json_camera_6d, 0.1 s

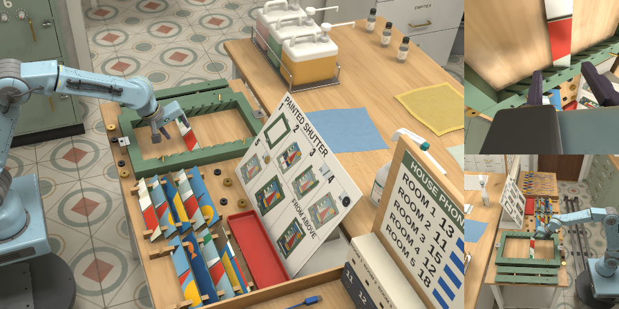R -195 -62 1633, 39 58 71, 86 -51 -5, 57. Base. Camera 1968, 2 -74 -67
{"arm": {"position": [-0.195, -0.062, 1.633], "rotation": [-0.331, -0.633, 0.699, 0.860, -0.507, -0.052], "gripper": 0.057}, "base": [0.000, 0.000, 0.000]}

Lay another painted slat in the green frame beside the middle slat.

{"arm": {"position": [-0.210, -0.032, 1.595], "rotation": [-0.331, -0.634, 0.699, 0.861, -0.506, -0.051], "gripper": 0.057}, "base": [0.000, 0.000, 0.000]}
